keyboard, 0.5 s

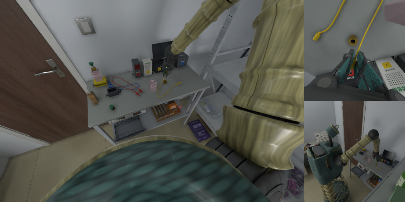R 115 522 701, -4 93 37, -96 -14 24, 11. Base. Head -20 52. Camera 614, 0 79 62, 100 0 0

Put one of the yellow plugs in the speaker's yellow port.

> a89 f13 w7 k14 q28 l8 x11
